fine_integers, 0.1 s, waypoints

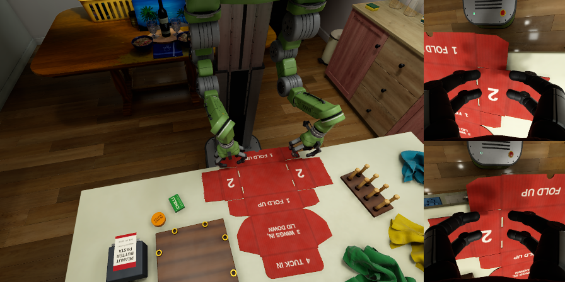R 427 -127 57, 0 17 -99, -2 98 17, 44, tips 18 -30 130, 18 30 131, -18 30 131, -18 -30 130. L 423 198 54, 0 -21 -98, -2 98 -21, 44, tips 18 30 131, 18 -29 130, -18 -29 130, -18 30 131. Base. Camera 968 -259 929, -61 5 -79, 12 99 -3
42656,-12662,5735,250,-31270,-2713,4355,1840,-2996,13049,1842,2958,13078,-1842,2958,13078,-1842,-2960,13045,42274,19783,5353,320,-31178,3276,4370,1841,3021,13071,1842,-2949,13039,-1842,-2949,13039,-1842,2963,13065,0,0,0

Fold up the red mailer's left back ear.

42527,-12819,5703,252,-31300,-2749,4320,1842,-3054,13127,1842,3044,13086,-1842,3045,13086,-1842,-2974,13130,42108,19810,5327,306,-31213,3306,4412,1841,3094,13059,1842,-2983,13048,-1842,-2984,13048,-1842,3005,13092,-19,45,1
